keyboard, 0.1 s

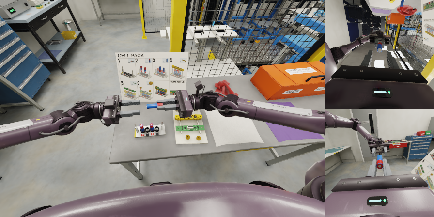R -10 384 307, -99 0 -11, -11 0 99, 17. L -102 385 297, 99 0 11, -11 0 99, 41. Base. Head -6 53. Camera 624, 0 80 60, 100 0 0

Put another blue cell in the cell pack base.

R> x17 L> d2
